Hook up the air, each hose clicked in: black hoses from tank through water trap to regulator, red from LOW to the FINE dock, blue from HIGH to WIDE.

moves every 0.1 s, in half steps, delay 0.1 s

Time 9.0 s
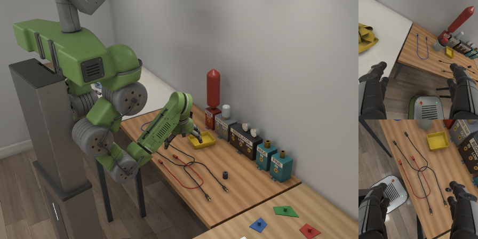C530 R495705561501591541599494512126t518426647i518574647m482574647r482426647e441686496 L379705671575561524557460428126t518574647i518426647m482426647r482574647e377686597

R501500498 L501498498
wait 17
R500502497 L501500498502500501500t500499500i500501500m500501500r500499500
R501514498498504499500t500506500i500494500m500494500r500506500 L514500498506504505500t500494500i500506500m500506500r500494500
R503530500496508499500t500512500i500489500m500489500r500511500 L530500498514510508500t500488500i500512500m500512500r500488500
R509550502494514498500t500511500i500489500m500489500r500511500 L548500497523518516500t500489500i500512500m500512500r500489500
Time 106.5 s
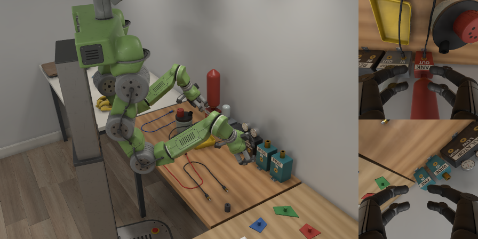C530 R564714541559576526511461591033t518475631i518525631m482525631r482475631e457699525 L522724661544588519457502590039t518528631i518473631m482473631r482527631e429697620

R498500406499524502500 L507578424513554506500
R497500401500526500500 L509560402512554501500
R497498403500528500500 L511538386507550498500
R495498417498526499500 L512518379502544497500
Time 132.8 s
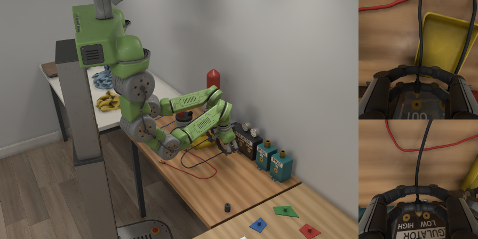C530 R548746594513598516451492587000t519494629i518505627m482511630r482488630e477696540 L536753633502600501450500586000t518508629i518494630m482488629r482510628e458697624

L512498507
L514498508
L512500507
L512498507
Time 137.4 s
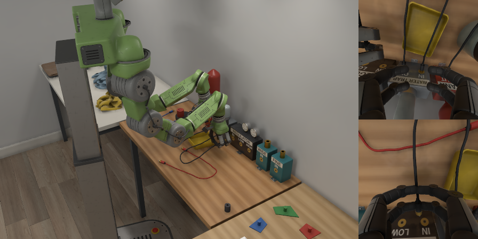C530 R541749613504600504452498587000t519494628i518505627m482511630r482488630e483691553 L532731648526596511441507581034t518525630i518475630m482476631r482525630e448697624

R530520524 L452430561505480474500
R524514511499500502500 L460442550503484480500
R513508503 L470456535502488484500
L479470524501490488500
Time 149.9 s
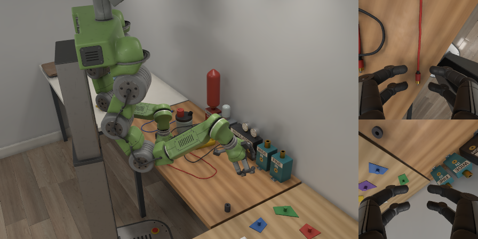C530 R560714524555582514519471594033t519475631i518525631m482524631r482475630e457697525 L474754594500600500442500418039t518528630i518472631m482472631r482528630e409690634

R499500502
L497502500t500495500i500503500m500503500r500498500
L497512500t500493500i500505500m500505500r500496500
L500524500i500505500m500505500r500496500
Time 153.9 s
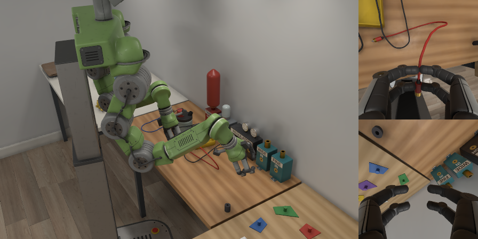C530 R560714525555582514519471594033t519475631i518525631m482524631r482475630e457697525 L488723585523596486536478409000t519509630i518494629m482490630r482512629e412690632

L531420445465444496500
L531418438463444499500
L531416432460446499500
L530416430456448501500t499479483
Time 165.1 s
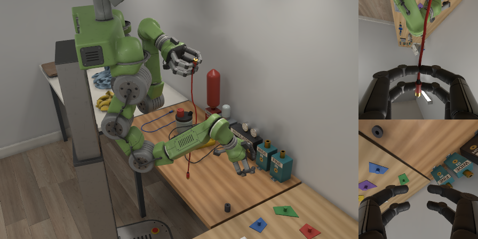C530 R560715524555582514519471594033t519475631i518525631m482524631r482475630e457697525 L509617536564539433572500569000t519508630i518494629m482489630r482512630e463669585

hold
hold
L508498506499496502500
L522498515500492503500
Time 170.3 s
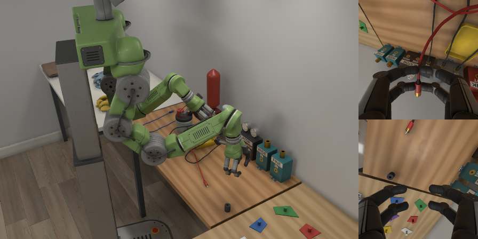C530 R548725534515599504563488577039t519472631i518528631m482527631r482473630e467690526 L529713612563578494461538584000t519508630i518494629m482489630r482512630e424705621

R404502572504546511500
R407506572505546509500
R418530565503548510500
R431556555501546511500
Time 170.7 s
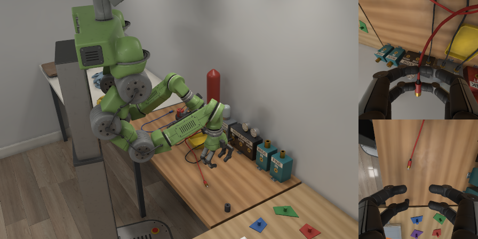C530 R528726549507600502586493550039t519472631i518528631m482527631r482473630e454685525 L529713612563578494461538584000t519508630i518494629m482489630r482512630e424705621

R452568538501536508500e480516487 Le500498500
R469566524501526506500
R486552512499514504500
R493538505
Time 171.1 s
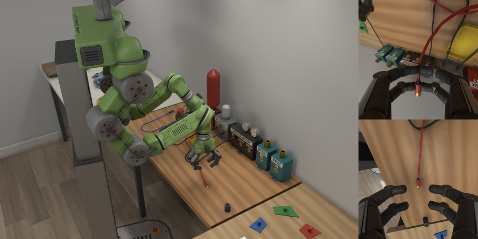C530 R517740557501600500597499525039t519472631i518528631m482527631r482473630e449687522 L529713612563578494461538584000t519508630i518494629m482489630r482512630e424704621

R496520502
hold
R498498499
hold
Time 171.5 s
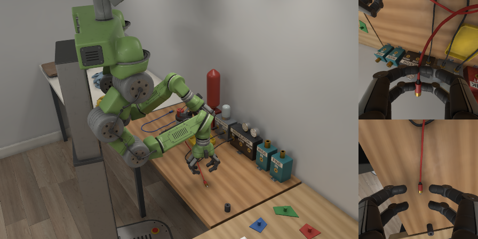C530 R516745558500600500597500523039t519472631i518528631m482527631r482473630e449689522 L529713612563578494461538584000t519508630i518494629m482489630r482512630e424704621

R500500500t500505500i500497500m500497500r500503500
R500512503t500507500i500495500m500494500r500505500
R501526506i500495500r500505500
R502544507i500495500m500496500r500505500
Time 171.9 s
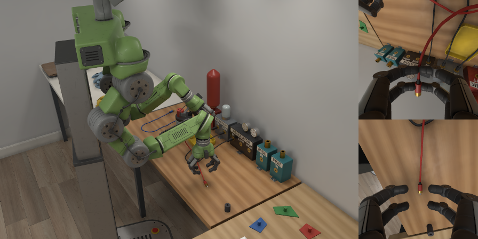C530 R516746558500600500597500523033t519476631i518525631m482525631r482475630e449689522 L529713612563578494461538584000t519508630i518494629m482489630r482512630e424704621

R504556508t500497500i500499500m500499500r500501500
R501558508t500502498i500492497m500491496r500508497
R501552506501500498500t499500500i500499500m500499500r500501500
R499540502t500503498i500495498m500495498r500505498
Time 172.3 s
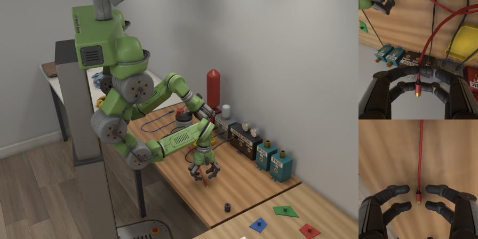C530 R517757560499600500597501523027t519478630i518520630m482520630r482480630e451692522 L529713612563578494461538584000t519508630i518494629m482489630r482512630e424704621

R498530499t500501500i500502501m500503501r500498501
Rt500500501i500502501m500503501r500498501
R499504502
R497504500i500503501r500498501
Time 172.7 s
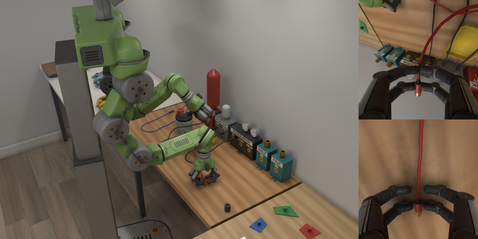C530 R517763560500600500597500523022t519480630i518518629m482518629r482481629e451694522 L529713612563578494461538584000t519508630i518494629m482489630r482512630e424704621

Rm500503501r500498501
Rt500503501i500499501m500499501r500501501
Rt500505501i500496501m500496501r500504501
hold
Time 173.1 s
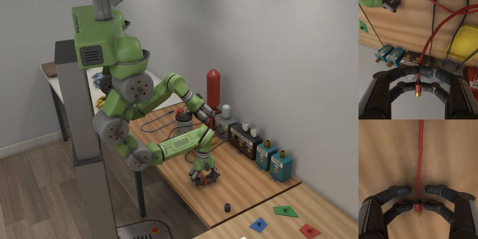C530 R517763560500600500597500523022t518481630i518519630m482519630r482481630e451694522 L529713612563578494461538584000t519508630i518494629m482489630r482512630e424704621

Rt500503501i500496501m500496501r500504501
Rt500503500i500495500m500496500r500504500
Ri500495500m500495500r500504500
Rt500503500i500495500m500495500r500504500
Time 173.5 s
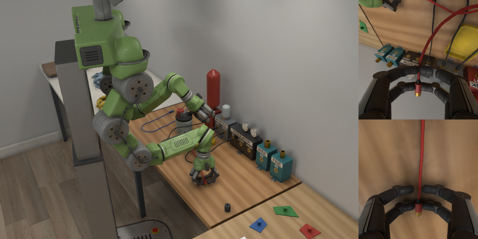C530 R518763560500600500597500523011t518486630i518514630m482514630r482486630e451694522 L529713612563578494461538584000t519508630i518494629m482489630r482512630e424704621

Rt500503501i500496501m500501501r500499501
Rt500503500i500496500
Rt500503500i500495500
Rt500503500i500495500m500501500
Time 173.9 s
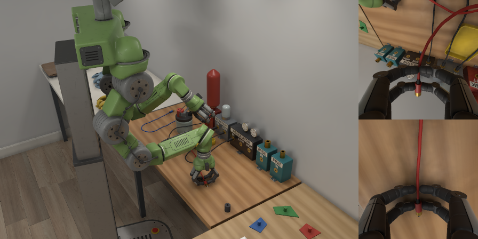C530 R518763560500600500597500523004t518490630i518509630m482514630r482486630e451694522 L529713612563578494461538584000t519508630i518494629m482489630r482512630e424704621

Rt500504500
Ri500495500
Rt500503498i500493496m500493497r500507497
Rt500512491i500480486m500480488r500520488
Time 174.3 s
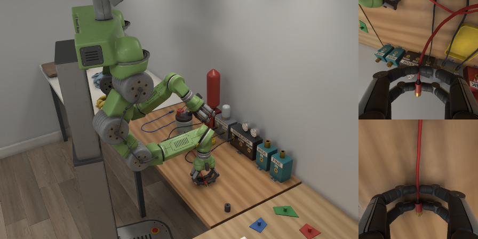C530 R518763560500600501597499523001t518491631i518509631m482514630r482486630e451693522 L529713612563578494461538584000t519508630i518494629m482489630r482512630e424704621

Rt500519484i500470474m500470477r500529477
R497502498t500521483i500469471m500469474r500530474
R497492498i500469473m500470475r500529476
R496480499t500520485i500470474m500470476r500529478
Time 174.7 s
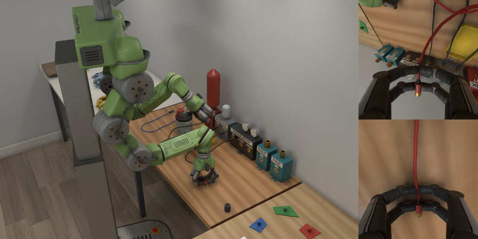C530 R517763560500600500597500523000t519492628i518507628m482512628r482489627e451694522 L529713612563578494461538584000t519508630i518494629m482489630r482512630e424704621

R499470502
R500466500
R498470499
R498476499
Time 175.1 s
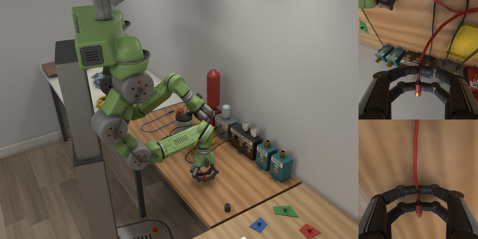C530 R517757560500600500597500523000t519493628i518507628m482512628r482489627e450692522 L529713612563578494461538584000t519508630i518494629m482489630r482512630e424704621

R500486500
hold
hold
R506496505502492497500 L502506501502500501500
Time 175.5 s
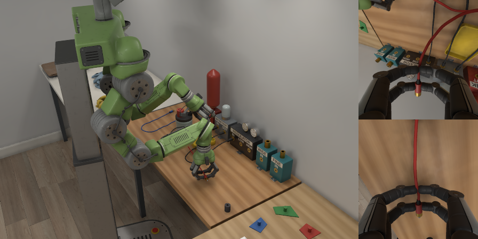C530 R517755560500600500597500523000t519493628i518507628m482512628r482489627e450691522 L529713612563578494461538584000t519508630i518494629m482489630r482512630e424704621

R517492508504482495500 L506516505503500502500
R527488514505470491500 L510526510502500504500
R538486520508460486500 L513534513502500507500
R548482523509450482500 L516544515503500510500
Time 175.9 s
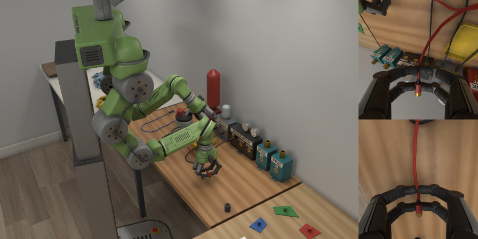C530 R522753562505600504592494539000t519493628i518507628m482512628r482489627e452692523 L531717613561579495460536584000t519508630i518494629m482489630r482512630e425705621

R556480526509442479500 L519552521504500511500
R557480527506440477500 L523558523506500512500
R557480527504440475500 L525562520506500515500
R557478527503440474500 L527558501504502514500
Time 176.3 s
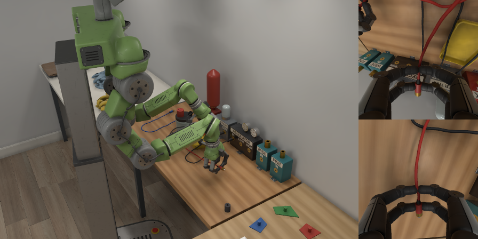C530 R534749569516598514566479572000t519493628i518507629m482512628r482489627e455694525 L535729618553585498457529585000t519508630i518494629m482489630r482512630e430705621

R557478527502440471500 L527544478500504510500
R555476523499440469500 L517510452495504503500
R553472514496442466500 L505480435492502497500
R549466496492444465500 L504470427492502501500
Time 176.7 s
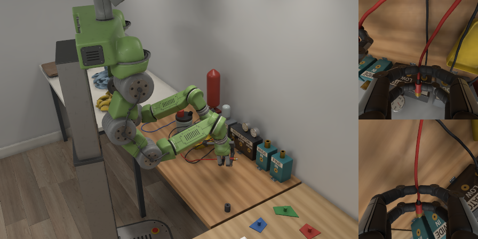C530 R548745575528593524523469592000t519493628i518507629m482512628r482489627e460696527 L540736612548587496457528586000t519508630i518494629m482489630r482512630e437705620

R547458473486444466500 L506482431494502511500
R544450448480444467500e502508497 L513510452499502524500
R541450428474446469500e507506495 L519538476504502537500
R550476414467452487500e542498502 L522550495506502541500
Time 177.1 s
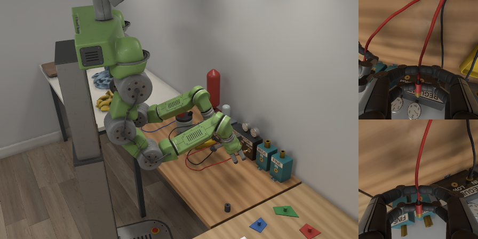C530 R558735567539588528476480595000t519493628i518507629m482512628r482489627e462697527 L542735599537592493455525586000t519508630i518494629m482489630r482512630e445704618

R563508414462460506500 L523552503507500539500
R569548429462472529500 L527550511508500535500
R567572451465486544500 L533544516506500528500
R564572477471494543500 L530534516504500521500
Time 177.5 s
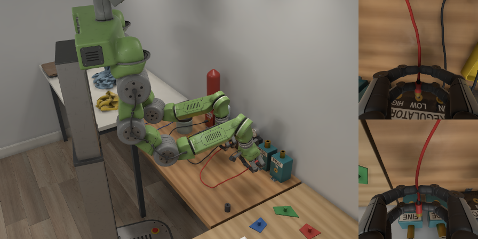C530 R572741551524596514452499588000t519493628i518507629m482512628r482489627e478694529 L548747600510599498451507587000t519508630i518494630m482489630r482512630e464698615

R558558498478498534500 L526524515503500512500
R543538511485500522500 L517514514502500507500
R526520515493500512500 L510508510502500504500
R511508511 L503502505
